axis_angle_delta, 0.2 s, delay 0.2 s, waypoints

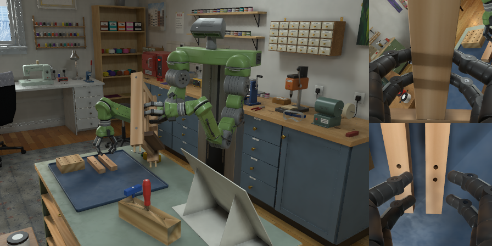R 542 -340 84, 3 0 -100, -95 32 -3, 44, tips 18 -30 146, 18 30 147, -18 30 146, -18 -30 146. L 607 19 366, 47 -86 -18, -73 -27 -63, 42, tips 18 31 143, 18 -27 144, -18 -27 144, -18 31 145. Base. Camera 1688 1002 747, -78 -56 -28, -58 81 2

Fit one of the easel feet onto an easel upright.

right position: -1.0 -0.2 -1.1; rotation: -0.08 0.66 -0.75 2.8; gripper: 4.4; thumb: 0.0 0.0 0.0; index: 0.0 0.1 0.0; middle: 0.0 0.0 0.0; ring: 0.0 0.0 0.0
left position: 0.0 0.0 0.1; rotation: 0.58 -0.81 -0.10 0.9; gripper: 2.8; thumb: 0.0 -4.8 -2.7; index: 0.1 5.9 -4.2; middle: 0.1 5.8 -4.3; ring: 0.1 -6.3 -4.4
base: 0.0 0.0 0.0
